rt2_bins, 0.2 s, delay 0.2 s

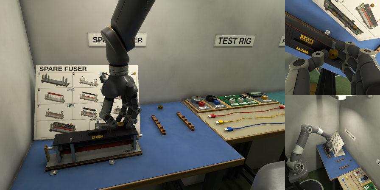R 543 296 116, 0 0 -100, 48 -88 -1, 23, tips 0 -22 176, 30 16 177, 0 24 179, -30 17 177. Camera 31 351 440, 89 -23 -39, -24 -97 3

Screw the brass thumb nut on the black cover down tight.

0 128 128 128 128 128 39 241 128 128 128 128 128 128 128 127 128 128 127 128
